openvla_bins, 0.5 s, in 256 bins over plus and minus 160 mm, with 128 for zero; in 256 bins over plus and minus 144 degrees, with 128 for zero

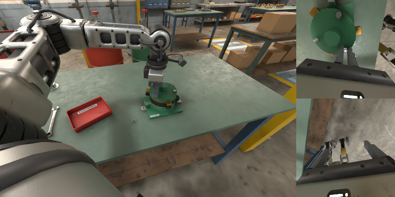R 347 119 174, 0 73 68, 83 38 -41, 110. L 30 -22 485, 0 73 68, -12 68 -73, 12. Base. Head 34 43. Camera 1273, 0 -73 -68

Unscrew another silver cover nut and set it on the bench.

128 128 128 128 128 128 255 128 128 128 128 87 90 1 128 128 128 128 128
